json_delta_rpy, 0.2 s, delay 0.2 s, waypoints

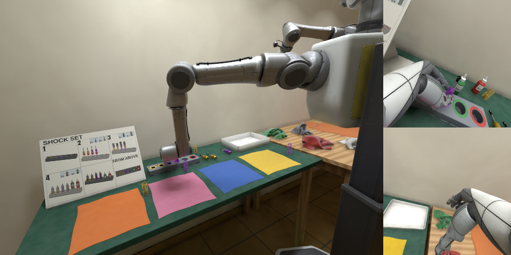R 561 31 498, 0 0 -100, 100 0 0, 104, tips 9 -10 133, 25 112 135, 7 113 135, -11 113 131. L 408 688 73, 66 -49 -57, -59 -81 1, 6, tips 16 -34 134, 17 -64 136, 7 -49 68, -12 -46 60. Base. Camera -537 626 482, 97 -4 -25, -6 -100 -6

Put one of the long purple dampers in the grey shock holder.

{"right": {"position": {"x": -0.4, "y": 0.1, "z": 0.1}, "rotation": {"roll": 0.0, "pitch": -0.1, "yaw": 0.0}}, "left": {"position": {"x": 0.0, "y": 0.0, "z": 0.1}, "rotation": {"roll": -0.2, "pitch": 0.0, "yaw": 0.2}, "grip": 0.10, "thumb": {"thumb_x": -1.1, "thumb_y": 3.6, "thumb_z": -0.1}, "index": {"index_x": -1.1, "index_y": -4.2, "index_z": 0.1}, "middle": {"middle_x": -0.1, "middle_y": 0.0, "middle_z": 0.3}, "ring": {"ring_x": 0.0, "ring_y": 0.0, "ring_z": -0.1}}}
